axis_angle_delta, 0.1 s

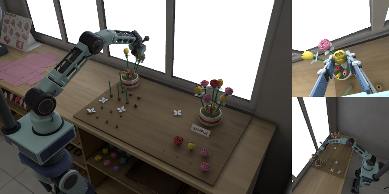R 831 23 254, 55 30 -78, 7 -95 -32, 34. Base. Camera -507 -971 1152, 65 47 -60, 56 -83 -3

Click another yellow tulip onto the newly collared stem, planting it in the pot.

position: -0.1 0.1 -0.5; gripper: 2.8
base: 0.0 0.0 0.0
